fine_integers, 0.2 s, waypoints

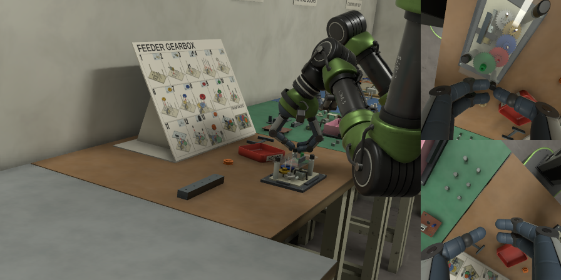R 403 -288 118, 0 0 -100, -71 71 0, 15, tips 0 -16 130, 12 15 131, -12 15 130. L 376 -61 52, -1 -17 -99, 93 36 -7, 4, tips 0 12 129, 12 -10 131, -12 -8 130. Base. Camera -87 1169 391, 48 -84 -25, -86 -51 9
40326,-28800,11755,12057,-28994,61,1462,0,-1636,12978,1152,1543,13097,-1151,1529,13039,37552,-6068,5197,17210,25176,-2218,408,0,1226,12881,1152,-974,13087,-1151,-810,13013,0,0,0

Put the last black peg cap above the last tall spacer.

40322,-28791,11768,12055,-28992,68,1485,0,-1653,13023,1151,1515,13120,-1151,1515,13030,37549,-6064,5139,17208,25175,-2227,1004,0,1578,12881,1152,-1325,13083,-1152,-1221,13012,6,-6,0
